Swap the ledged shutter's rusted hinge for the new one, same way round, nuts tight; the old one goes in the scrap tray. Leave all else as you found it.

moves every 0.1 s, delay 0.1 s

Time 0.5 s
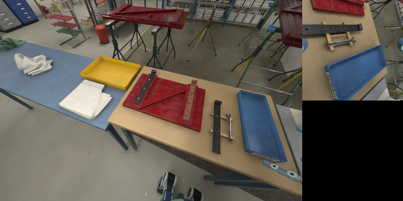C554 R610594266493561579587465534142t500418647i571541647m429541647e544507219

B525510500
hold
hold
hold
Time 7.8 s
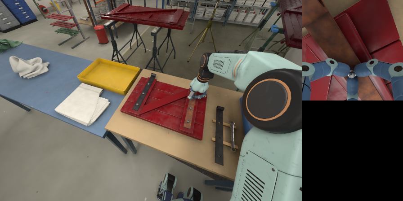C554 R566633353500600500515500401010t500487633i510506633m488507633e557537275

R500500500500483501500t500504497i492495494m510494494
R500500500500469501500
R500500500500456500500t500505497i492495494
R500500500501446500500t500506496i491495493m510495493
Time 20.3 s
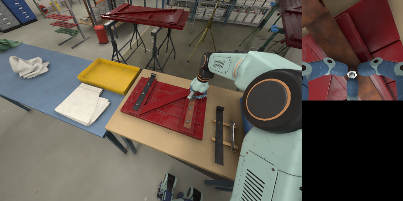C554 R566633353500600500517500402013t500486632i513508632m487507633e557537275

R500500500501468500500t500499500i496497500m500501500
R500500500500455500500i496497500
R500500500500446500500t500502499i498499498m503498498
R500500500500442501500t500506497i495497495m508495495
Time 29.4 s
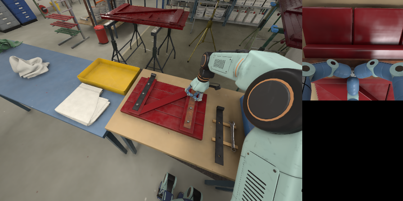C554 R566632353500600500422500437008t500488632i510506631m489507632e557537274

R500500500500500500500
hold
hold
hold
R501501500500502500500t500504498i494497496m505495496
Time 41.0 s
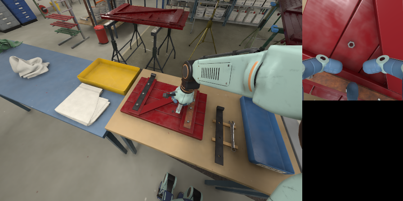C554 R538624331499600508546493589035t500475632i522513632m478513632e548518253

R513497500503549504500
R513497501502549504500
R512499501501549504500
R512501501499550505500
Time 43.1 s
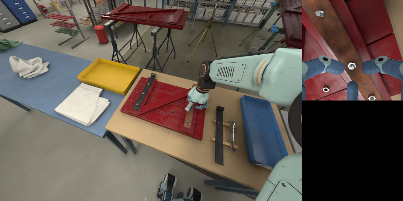C554 R557630332500600500518500402027t500480632i519511632m481511632e554523259

R500508500500501500500t500502500i496497500m504498500
R500505500t500503500i496498500m504498500
R500502500t500504500i496498500m504498500
Rt500504500i496498500m504498500
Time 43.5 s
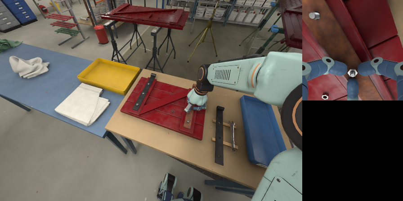C554 R557633332501600500517500401019t500482633i515508632m485509632e554524260

R500500500500499500500t500504500i496498500m504497500
Rt500504500i496498500m504497500
R500500500500499500500t500504500i496498500m504497500
R500500500500495500500t500500499i499500500m501500500
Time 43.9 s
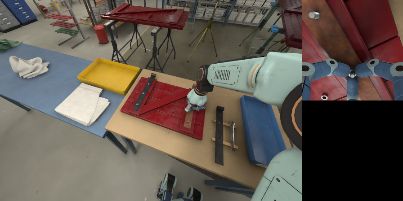C554 R557633332501600500517500402009t500488633i510506633m489507633e554524260

R500501500500483500500t500502497i496497496m505497496
R500501500500469500500i495497496
R500501500500456501500
R500501500500445501500t500503499i496498497
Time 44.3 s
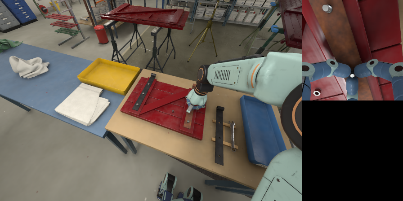C554 R557633332501600500542500409008t500488632i510506632m489506633e554524260

R500501500500442500500
R500501500500442500500
R500501500500441501500
R501501500500442501500
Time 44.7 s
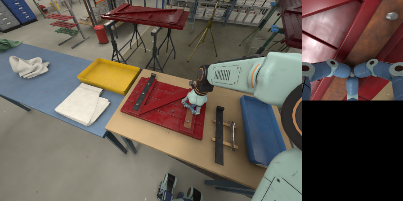C554 R557633332501600501596500473008t500488632i510506632m489506632e554524260

R501501500500441500500
R501501500500440500500
R501501500500442500500
R501501500500442500500
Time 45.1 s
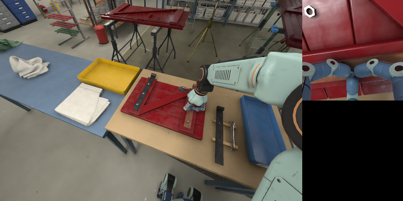C554 R557633332500600501581499558008t500488632i510505632m489506632e554524260

R501501500499442500500
R501501500499441500500
R501501500500442501500
R501501500500442501500
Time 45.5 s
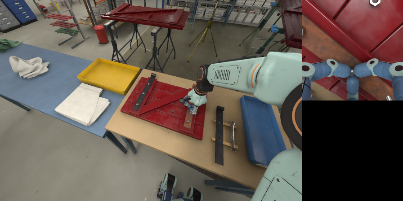C554 R557633332501600500505500600008t500488632i511505632m490506632e554524260

R501501500500442500500
R501502500500441500500
R501502500500442500500
R501502500500441500500
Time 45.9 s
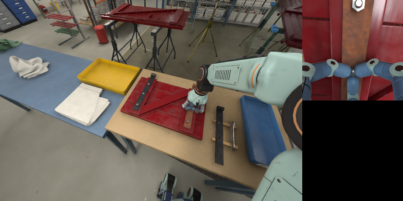C554 R557633332500600501419500558008t500488632i511506632m490506632e554523260

R501502500500441500500
R501502500499441500500
R501502500499440500500i494497496
R500502500500445501500
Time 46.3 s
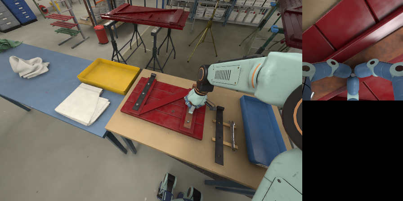C554 R557633332501600500404501472008t500489632i510506632m490507632e554524260

R500502500500465501500t500503498i493496495m505496496
R501502500500488500500
Rt500504498i491495494m507495495
hold
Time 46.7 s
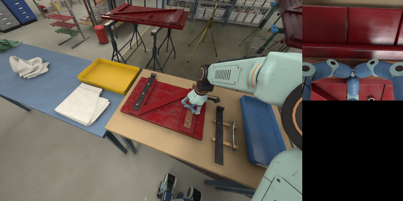C554 R557633332500600500424500435008t500488632i510506632m490507632e554524260

R500500500500500500500t500505497i490495493m508494494
hold
Rt500506496i489494492m509494493
hold
Rt500505497i490495493m508494494
R500501500500501500500t500502499i496498498m504498498
R501502500500503500500t500499500i501500500m499500500
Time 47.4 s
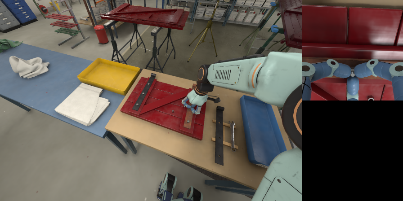C554 R557633332500600500424501435008t500488632i510506632m490506632e554523260

R501502500500515500500t500497500i502502500m497501500
R500502500500529500500t500495500i504503500m496502500
R500501500500542500500
R500500500500553499500i503501500
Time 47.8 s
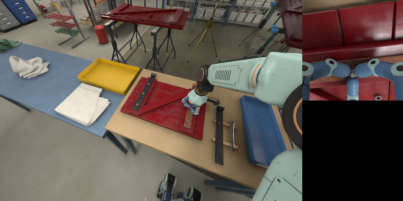C554 R557633332500600501407500462014t500485632i513508632m487508632e554524260

R500500500500557499500i502501500m499501500
R500500500500559500500t500499500m499501500
R500500500500559500500t500499501
R500500501500560500500
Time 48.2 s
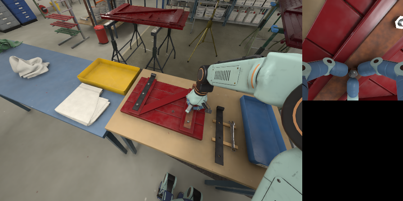C554 R557633332501600501411500546018t500483632i515509632m485509632e554524260

R500500500500560500500
R500500500500558500500
R500500500500558500500
R500500500500558500500
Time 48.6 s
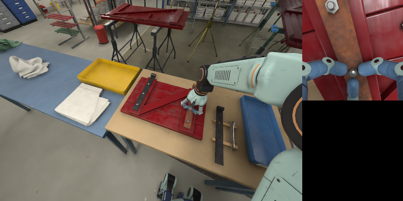C554 R557633332501600501471500596019t500482633i515509632m485509632e554524260

R500500500500560500500
R500500500500559500500
R500500500500559499500
R500500500500559499500
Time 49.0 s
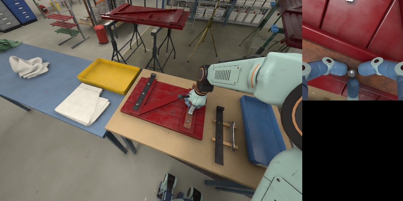C554 R557633332500600500556500583019t500482633i515509632m485509632e554524260

R500500500500559500500
R500500500500558500500
R500500500500559499500
R500500500500559499500
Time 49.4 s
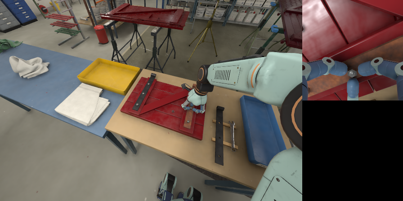C554 R557633332500600500600500508019t500482633i515509632m485509632e554524260

R500500500500559500500
R500500500501559500500
R500500500500558499500
R500500500500556499500
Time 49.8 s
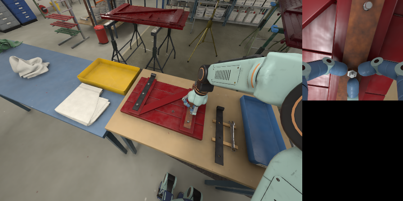C554 R557633332500600501567500426019t500482633i515509632m485509632e554524260

R500500500500538500500
R500500500500516500500
R500500500
hold
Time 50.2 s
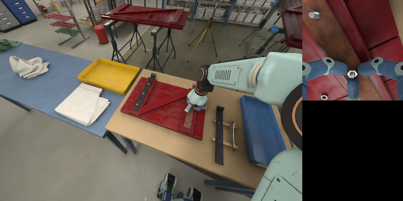C554 R557633332500600500517500401019t500482633i515509632m485509632e554524260

Rt500504500i497498500m502498500
R500500500500499500500t500505500i496498500m504497500
R500500500500497500500t500505500i496498500
R500500500500486500500t500504500i496498500m504498500
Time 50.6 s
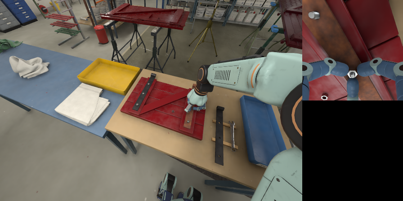C554 R557633332500600500518500402014t500486633i513508632m487508632e554524260

R500500500500472500500t500499500i496498500m499500500
R500500500500457500500t500499500i496497500m499500500
R500500500500447501500t500503498i498498498m504498498
R500500500500442501500t500507496i495496495m509496495
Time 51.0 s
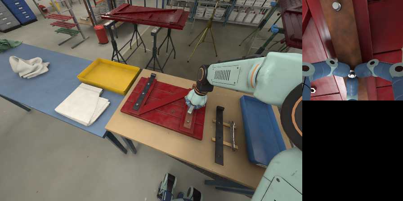C554 R557633332501600500554500416011t500486633i510506633m487507633e554524260

R500500500500441500500t500509494i491494492m512494492
R500500500500441500500
R500500500500441501500
R501500500500440501500m508493493
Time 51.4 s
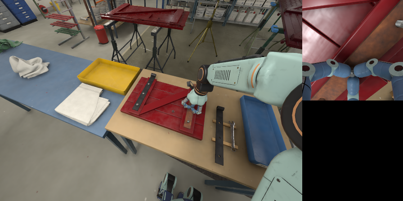C554 R557633332501600500600499500008t500488632i510505632m490507632e554524260

R501500500500440500500t500508495
R501500500500441500500
R501500500500442500500
R501500500500441501500
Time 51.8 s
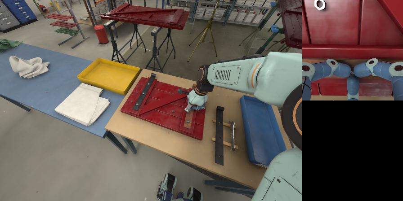C554 R557633332501600501561499579008t500488632i510505632m490507632e554523260

R501501500499441501500
R501501500500441500500
R501500500500441500500i489496492m507493494
R501500500500441500500
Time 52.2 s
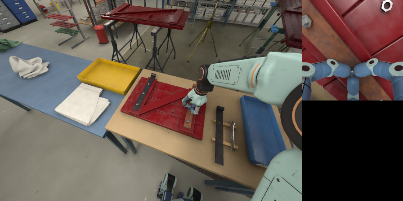C554 R557633332500600500488500599008t500488632i510505632m490507632e554524260

R501501500500441500500
R501501500500441500500
R501501500500442501500
R501501500500440501500
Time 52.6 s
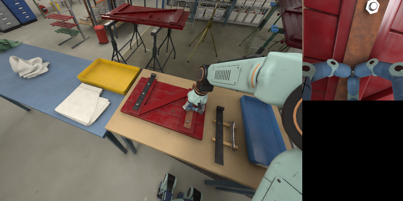C554 R557633332501600501415500553008t500488632i510505632m490507632e554523260

R501500500500441500500
R501500500500441500500m507491494
R501501500500444500500
R501501500500461500500
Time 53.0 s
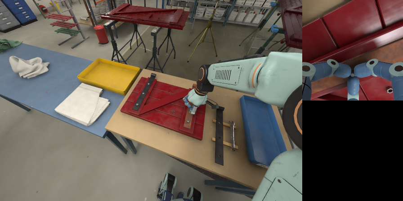C554 R557633332500600500406500466008t500489632i510506632m490507632e554523260

R501501500500484500500
hold
hold
R500500500500500500500
